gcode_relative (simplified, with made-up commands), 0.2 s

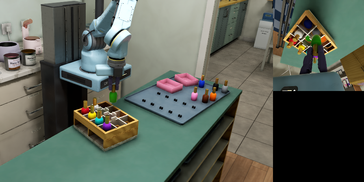R 487 -381 1056, 0 0 -100, 69 72 0, 14. Base. Camera 1105 -1252 1524, -47 78 -41, 84 54 7

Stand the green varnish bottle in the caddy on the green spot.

G91 G1 X-8.0 Y-32.6 Z0.1 A0.0 B0.1 C-1.9 S0.0
